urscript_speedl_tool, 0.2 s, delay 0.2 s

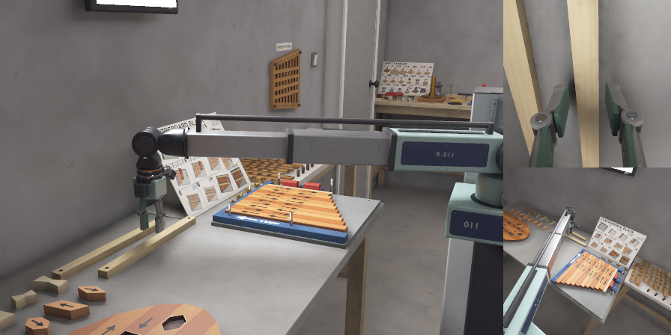R -265 518 1354, 0 100 0, 91 0 -42, 35. Base. Camera 1440, 0 26 97, 100 0 0

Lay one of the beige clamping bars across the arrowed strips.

speedl(in_tool([0.000, 0.000, 0.076, 0.00, 0.00, 0.00]), a=5)
rq_move(161)
set_base([0.000, 0.000, 0.00])
